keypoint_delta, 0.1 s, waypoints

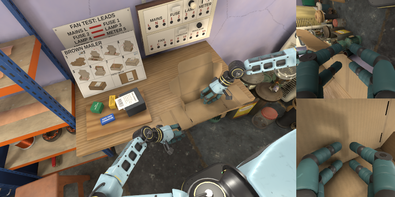R 225 755 485, -50 86 -13, -82 -51 -27, 12, tips 19 -14 132, 19 14 131, -19 14 131, -19 -14 131. L 58 748 292, 69 67 27, -63 74 -23, 11, tips 19 14 131, 19 -14 131, -19 -14 131, -19 14 131. Base. Camera 1559, -10 82 56, 99 12 0

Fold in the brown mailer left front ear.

R501508499512509506486492497t499484503i500500499m500501500r500500500 L531500477500497508496503504t500500500i500500500m500500500r500500501 B500500500
